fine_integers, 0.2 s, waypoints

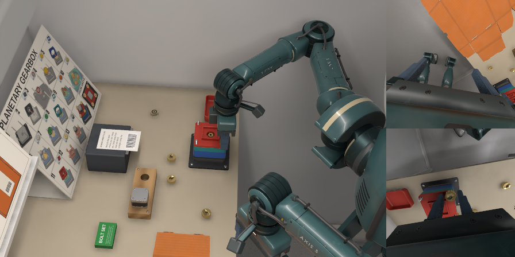R 199 -484 97, 0 0 -100, 55 84 0, 33. L 410 -73 246, 0 0 -100, 0 -100 0, 110. Base. Camera 877 372 1268, -39 -58 -72, -84 54 2
19854,-48399,9705,8929,30105,-60,3307,41004,-7306,24625,31413,22,-11,11000,0,0,0

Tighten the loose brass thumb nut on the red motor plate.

19852,-48399,9705,4516,31069,-56,1307,40989,-7328,24647,31415,15,-11,11000,5,-9,1
